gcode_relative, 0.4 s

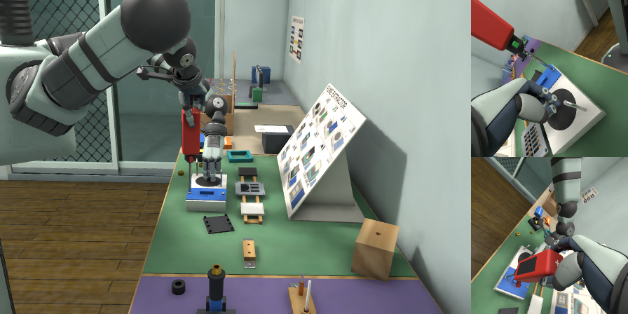R 383 -124 227, 0 3 -100, 70 71 2, 33, tips -2 15 102, 19 57 104, 6 63 105, -8 36 46. L 461 -81 41, 1 -1 -100, 53 85 0, 0, tips 11 -38 100, 21 -39 104, 3 -42 104, -9 -35 50. Base. Camera -9 -966 495, 49 79 -36, 85 -52 3

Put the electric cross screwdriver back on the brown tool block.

T1 G91 G1 X1.7 Y-12.4 Z5.9 A3.0 B-2.3 C34.4 S20.1
T1 M100 (thumb) 1.9 -0.1 0.4
T2 M100 (index) -1.0 1.0 -0.6
